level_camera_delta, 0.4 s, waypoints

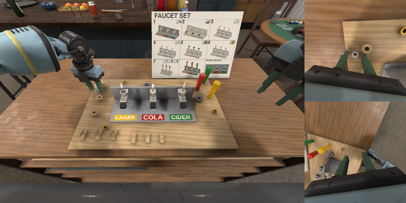R 324 243 221, 0 100 0, 50 0 -86, 40. L -263 405 404, -1 100 0, 97 1 -25, 40. Base. Head 0 51. Camera 437, 0 78 63, 100 0 0

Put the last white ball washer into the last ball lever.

R499500500500501500500 L500507500500500499500 B499500500
